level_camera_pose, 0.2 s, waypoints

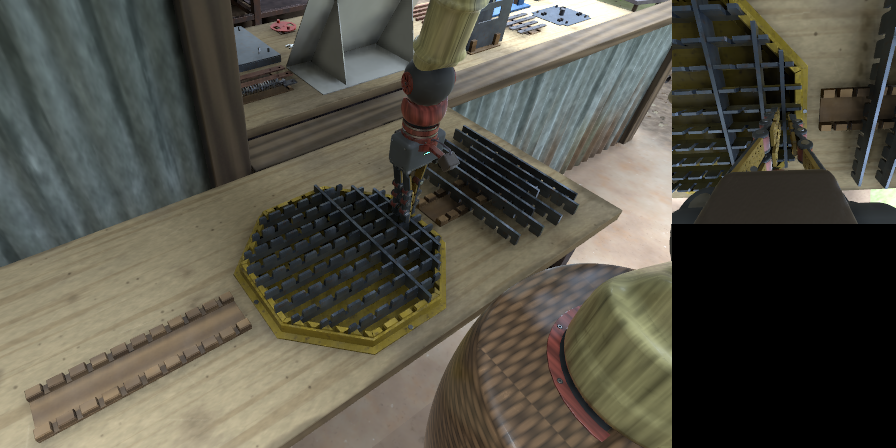R 162 601 678, 1 100 1, 82 -1 58, 13. Base. Camera 662, 2 69 72, 100 -3 0
R540650419501600501582499558013 B500500500

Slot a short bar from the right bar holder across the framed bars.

R541647420501600501582499558018
